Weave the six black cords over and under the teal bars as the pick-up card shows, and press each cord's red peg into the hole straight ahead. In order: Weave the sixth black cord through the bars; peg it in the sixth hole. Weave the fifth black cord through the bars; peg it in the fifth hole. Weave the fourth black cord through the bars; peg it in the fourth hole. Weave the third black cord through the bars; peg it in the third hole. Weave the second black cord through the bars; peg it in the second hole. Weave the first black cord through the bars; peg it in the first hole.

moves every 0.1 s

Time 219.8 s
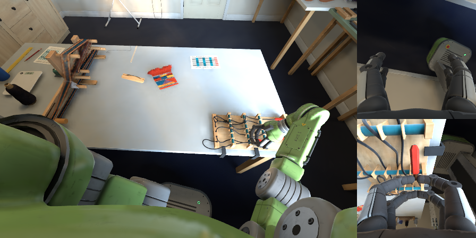C559 R592666317458591503494500400002t518490630i518508630m482507631r482496632e570611256 L382664277500600500599500514126t518574647i518426647m482426647r482574647e452625256

hold
hold
R504506498500501506500
R509512498500501511500
R514514498500501510500
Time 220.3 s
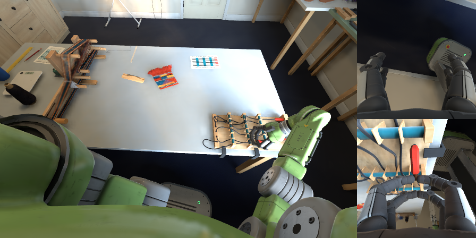C559 R594669317451587503494500400002t518490630i518508630m482507631r482496632e574611258 L383665277500600500599500514126t518574647i518426647m482426647r482574647e453625256

R515511498501500506500
R513509498501500500500
R510508498500500494500
R507508498499500488500
R504509499499500485500
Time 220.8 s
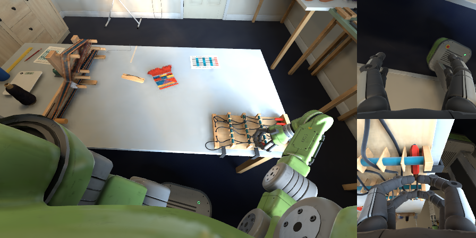C559 R600674316453588502494499400002t518490630i518508630m482507631r482496632e576612259 L382664277500600500599500514126t518574647i518426647m482426647r482574647e452625256

R503508500497500483500
R502508500495500483500
R501507500494499484500
R501507500492498484500
R502507499491498484500
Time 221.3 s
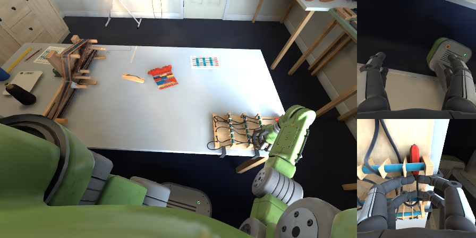C559 R602679316481598493494492401002t518490630i518508630m482507631r482496632e569615258 L382665277500600500599500514126t518574647i518426647m482426647r482574647e452625256

R503506499492498485500
R505505499494498488500
R506503499496499492500r500509495
R505501499t500501499i500498498m500497497r500503497
Rt500495500i500506499m500506499r500493498
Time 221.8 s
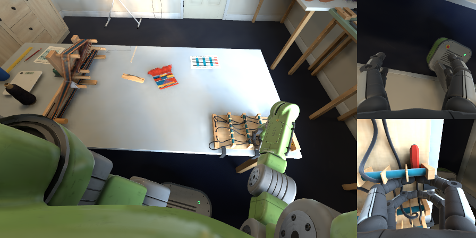C559 R605681316499598483494483402002t518490630i518508630m482507631r482496632e567616260 L382665277500600500599500514126t518574647i518426647m482426647r482574647e452625256

Rt500491500i500511500m500512500r500486499
Rt500491501i500512501r500486500
R500499500500500500500t500492500i500508501
Rt500495500m500504500
R500500499i500501500
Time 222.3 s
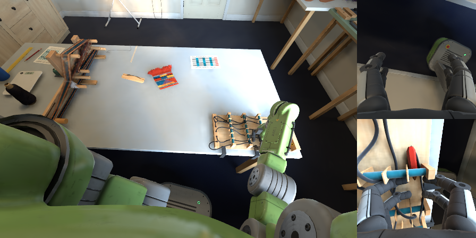C559 R605681316499598483494483402024t518479630i518520631m482518631r482481631e567616260 L382665277500600500599500514126t518574647i518426647m482426647r482574647e452625256

hold
hold
R500498499501500500500t500501501
R499490499506500500500t500502501
R498481499510500499500t500502500
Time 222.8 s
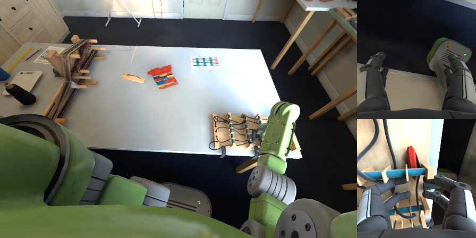C559 R604680316499599486494486401025t518478631i518520631m482520631r482480631e566616258 L382665277500600500599500514126t518574647i518426647m482426647r482574647e452625256

R499476499511500499500t500502500
R503477499509500500500
R510483499505500500500
R518489499503500500500
R530495498
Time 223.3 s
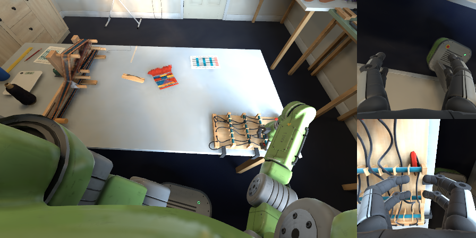C559 R608670316501600500494500400023t518480631i518520631m482520631r482480631e565615253 L382665277500600500599500514126t518574647i518426647m482426647r482574647e452625256

R538500497
R536502497
R527501498
R515500499
R506499499
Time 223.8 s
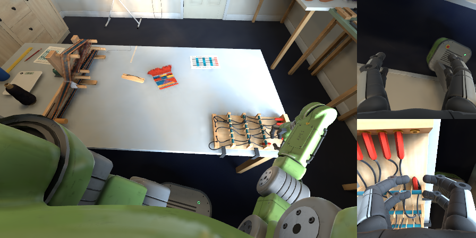C559 R623671315500600500494500400023t518480631i518520631m482520631r482480631e572613257 L382664277500600500599500514126t518574647i518426647m482426647r482574647e452625256

hold
hold
hold
hold
R500511501500496500500
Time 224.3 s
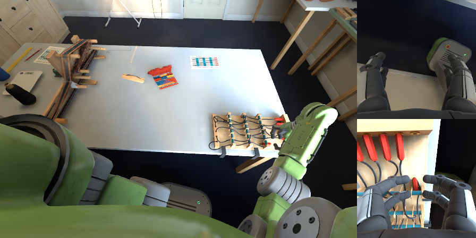C559 R624671315501600500495500400023t518480631i518520631m482520631r482480631e573613258 L382664277500600500599500514126t518574647i518426647m482426647r482574647e452625256

R501521503500492501500
R501523504500492501500
R501519503501494500500
R499515501
R499511499
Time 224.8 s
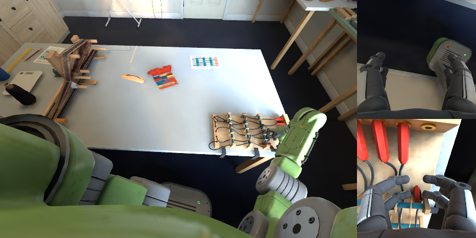C559 R624681317500600500505500400023t518480631i518520631m482520631r482480631e574617259 L382664277500600500599500514126t518574647i518426647m482426647r482574647e452625256

hold
R500502499
hold
Rt500503500i500497500m500497500r500503500
Rt500505500i500495500m500495500r500506500
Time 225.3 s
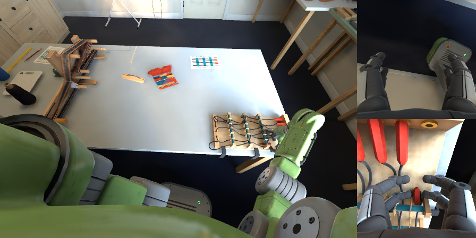C559 R624682317500600500505500400021t518482631i518519631m482518631r482482631e574617259 L382664277500600500599500514126t518574647i518426647m482426647r482574647e452625256

Rm500495500
Rt500504500i500495500m500495500r500506500
Rt500503500i500495500m500495500r500506500
R500499499t500503500i500495500m500495500r500506500
Rt500503500i500495500m500499500r500501499
